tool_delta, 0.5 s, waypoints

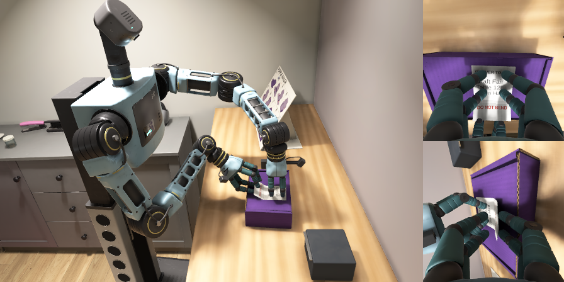R 87 694 862, 74 64 -21, -62 77 18, 16, tips 18 -16 131, 19 16 132, -19 16 131, -19 -16 131. L 162 708 843, 3 100 0, -16 0 -99, 23, tips 19 20 131, 19 -19 131, -19 -19 131, -19 19 131. Base. Camera 1643, -5 51 86, 100 9 0

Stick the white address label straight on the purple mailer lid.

R502508485500500500501t500500500i500500499m500500499r500499500 L499500516499500500501t500499500i500499501m500498502r500503501 B500500500
